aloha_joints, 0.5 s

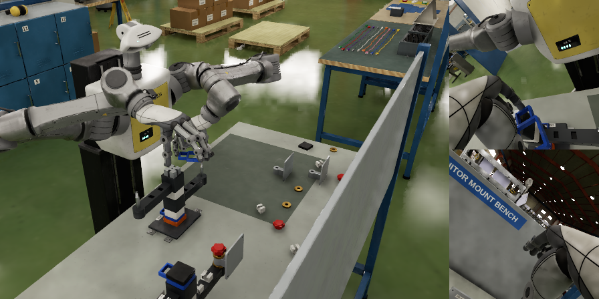R joints 82 106 -54 129 68 -59 57, 586 -409 435, 45 -6 -89, 89 1 45, 104, tips 9 -10 133, 25 112 135, 6 113 135, -11 113 131. L joints 102 29 -64 105 136 -72 -52, 392 -132 250, -1 -1 -100, 86 52 -1, 49, tips 11 -6 134, 17 -93 136, 7 -49 67, -11 -46 60. Torso joints 622. Base. Camera 1092 -1092 940, -44 75 -50, 86 52 1
[1.776, 0.510, -1.113, 1.841, 2.378, -1.261, -0.913, 0.47, 0.011, -0.006, 0.134, 0.017, -0.093, 0.136, 0.007, -0.049, 0.067, -0.011, -0.046, 0.060, 1.423, 1.850, -0.944, 2.249, 1.190, -1.038, 0.993, 1.00, 0.009, -0.010, 0.133, 0.025, 0.112, 0.135, 0.006, 0.113, 0.135, -0.011, 0.113, 0.131, 0.622, 0.000, 0.000, 0.000]

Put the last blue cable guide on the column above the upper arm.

[1.815, 0.225, -1.058, 1.608, 2.404, -1.512, -1.211, 0.32, 0.012, -0.029, 0.133, 0.018, -0.070, 0.133, 0.007, -0.048, 0.067, -0.011, -0.045, 0.061, 1.425, 1.847, -0.942, 2.249, 1.190, -1.041, 0.994, 1.00, 0.009, -0.010, 0.133, 0.025, 0.112, 0.135, 0.007, 0.113, 0.135, -0.011, 0.113, 0.131, 0.622, 0.000, 0.000, 0.000]
